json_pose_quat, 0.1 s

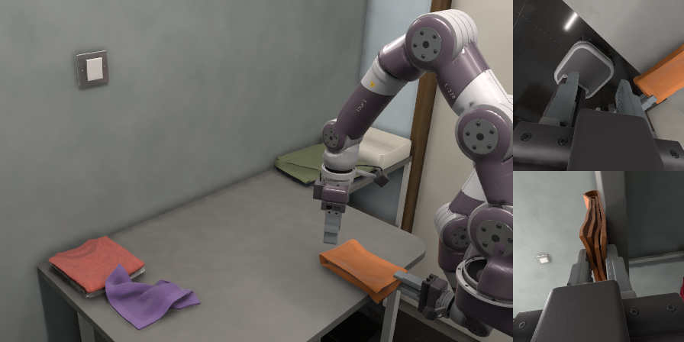R 375 -115 796, 100 0 -2, -2 -1 -100, 22. L 408 174 1059, 0 0 -100, 50 -87 0, 49. Base. Camera -150 1007 1667, 62 -66 -43, -72 -69 2
{"right": {"position": [0.375, -0.115, 0.796], "rotation": [0.491, -0.508, 0.502, -0.499], "gripper": 0.022}, "left": {"position": [0.408, 0.174, 1.059], "rotation": [0.000, -0.966, -0.257, -0.002], "gripper": 0.049}, "base": [0.000, 0.000, 0.000]}

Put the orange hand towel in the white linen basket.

{"right": {"position": [0.376, -0.115, 0.795], "rotation": [0.487, -0.513, 0.506, -0.494], "gripper": 0.012}}
